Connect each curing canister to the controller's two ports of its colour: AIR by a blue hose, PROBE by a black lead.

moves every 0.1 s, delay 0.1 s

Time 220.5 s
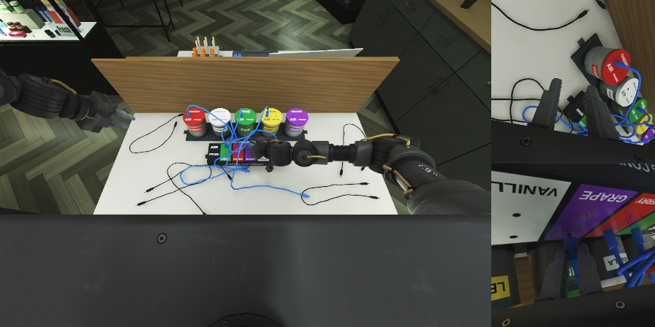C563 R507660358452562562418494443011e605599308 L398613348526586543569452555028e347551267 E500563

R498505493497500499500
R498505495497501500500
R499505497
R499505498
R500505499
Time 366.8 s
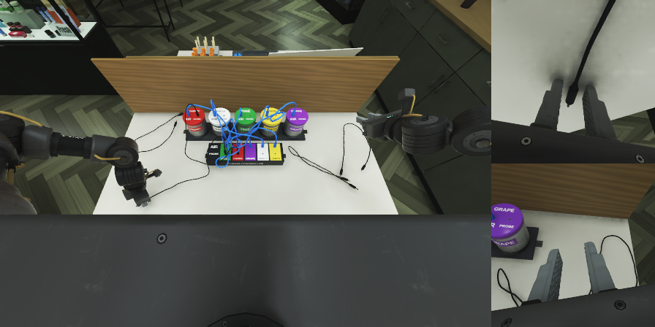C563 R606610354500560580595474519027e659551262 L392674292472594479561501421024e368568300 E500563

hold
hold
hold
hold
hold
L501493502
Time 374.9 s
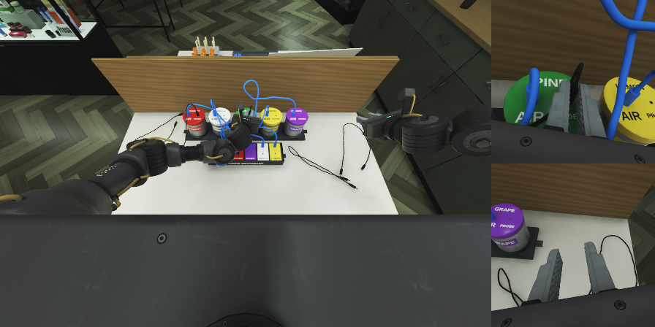C563 R606610354500560580595474519027e659551263 L506640389519535592598499480009e428608311 E500563

L501500504
hold
hold
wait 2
L500501501500500500500
hold
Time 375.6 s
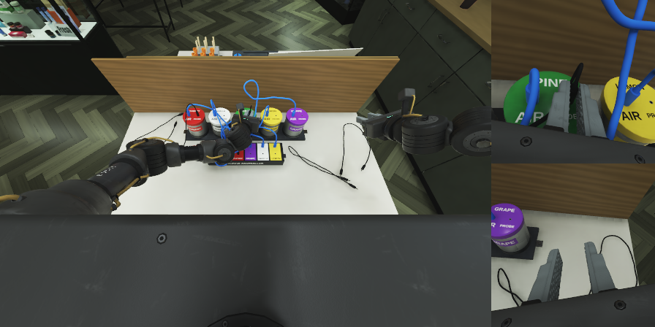C563 R606610354500560580595474519027e659551262 L506640388519535592598499480009e427608310 E500563

hold
hold
L500500500
hold
hold
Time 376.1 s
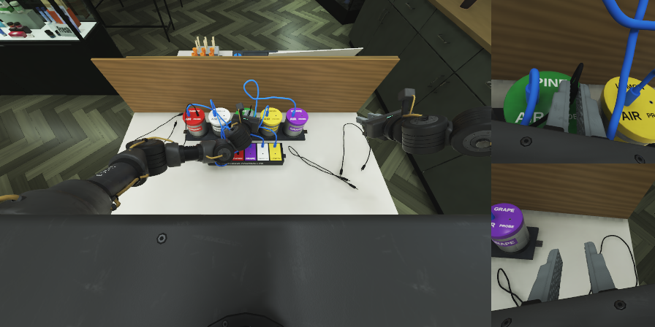C563 R606610354500560580595474519027e659551262 L506640388519535592598499480009e427608310 E500563

hold
hold
L500500500500500500515
hold
hold
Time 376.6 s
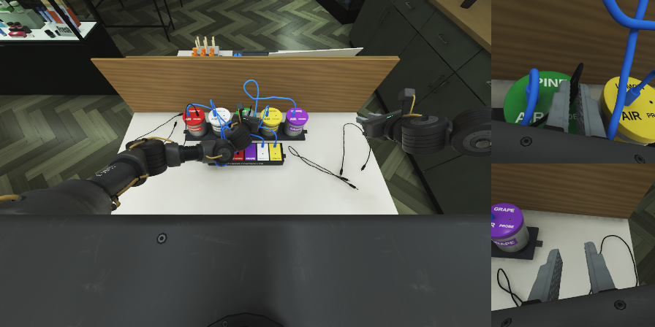C563 R606610354500560580595474519027e659551262 L506640388520535591598499479022e427608310 E500563

hold
hold
hold
L498496496501500499496
L496491488
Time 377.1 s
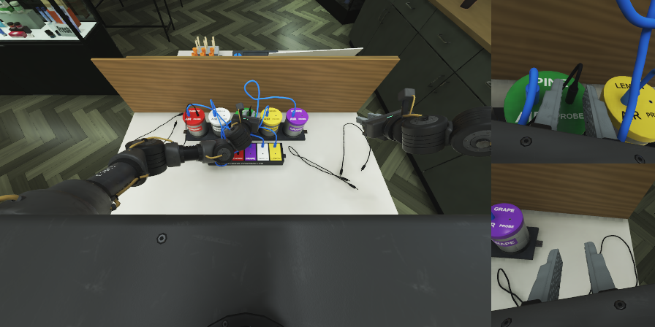C563 R606610354500560580595474519027e659551262 L506639387520535591598499479023e426608310 E500563

L491487475501500499500
L486486463501500498500
L478489453500503496500
L472493449499506493500
L466496449498510490500
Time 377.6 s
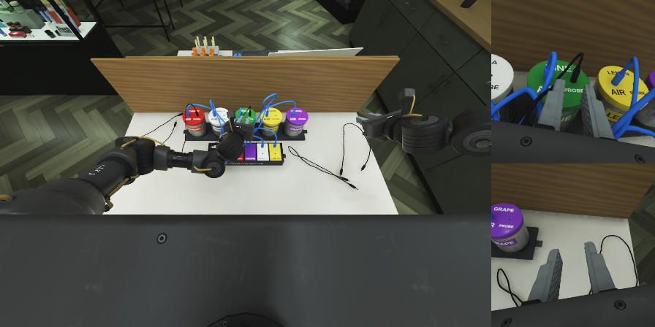C563 R606610354500560580595475519027e659551262 L498633368526534590597493475020e415606309 E500563

L463500452496512488500
L458503456494513486500e425478477
L455505459492514486500e423464477
L452506464488513487500e426453476
L450508469485511488500e433448473
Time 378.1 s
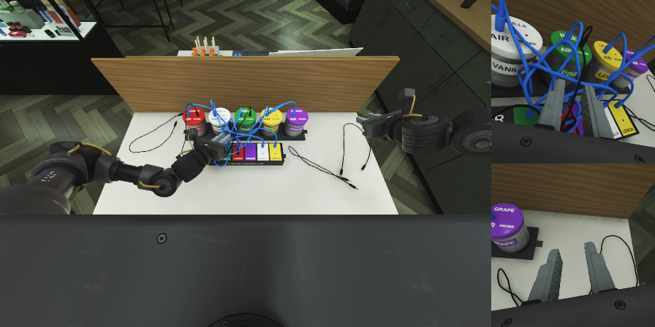C563 R606610354500560580595474519027e659551262 L477634347552535578585469457020e379593297 E500563

L447510476481507489500e443446472
L444511481478502490500e451446471
L443511489476497492500e460455467
L442511494475492494500e467463465
L443511499474487496500
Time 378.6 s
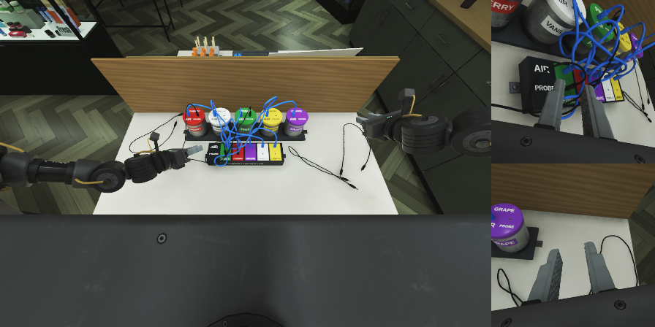C563 R606610354500560580595474519027e659551262 L449640338560551562577442474020e356570281 E500563

L444510503474483497500
L447510507474479497500
L449510510475477498500
L452509511477475499500
L452509512477474500500e500481506
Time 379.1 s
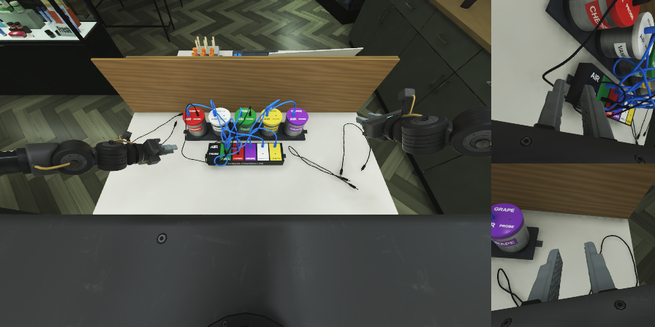C563 R606610354500560580595474519027e659551262 L422644341542573554573438529020e350558274 E500563

L454510513478473501500
L456509514478472501500
L457510514479471501500
L458510514479471502500
L458512515479470502500
